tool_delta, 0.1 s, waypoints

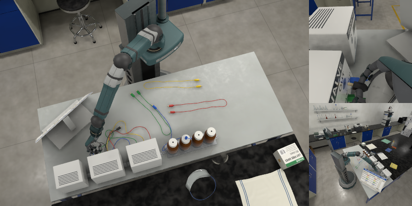R -393 1856 512, 36 75 -56, -90 44 1, 2, tips 16 34 107, 20 57 107, 6 46 63. Base. Camera 1943, -3 91 41, 100 3 0

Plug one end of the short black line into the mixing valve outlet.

R503500495503481493498t503509495i501491494m500500500 B500500500
